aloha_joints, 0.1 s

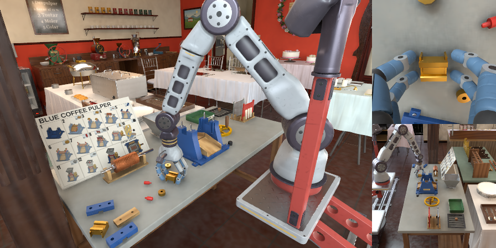R joints -31 34 123 0 23 9, 687 233 16, 0 0 -100, 93 37 0, 51, tips 18 -34 147, 18 34 147, -18 34 147, -18 -34 146. Torso joints 369. Base. Camera 107 699 550, 67 -64 -38, -70 -71 -3
[-0.539, 0.594, 2.147, -0.003, 0.401, 0.162, 0.41, 0.018, -0.034, 0.147, 0.018, 0.034, 0.147, -0.018, 0.034, 0.147, -0.018, -0.034, 0.146, 0.369, 0.000, 0.000, 0.000]

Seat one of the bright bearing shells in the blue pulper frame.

[-0.539, 0.593, 2.148, -0.003, 0.401, 0.161, 0.38, 0.018, -0.031, 0.147, 0.018, 0.031, 0.147, -0.018, 0.030, 0.147, -0.018, -0.031, 0.146, 0.369, 0.000, 0.000, 0.000]
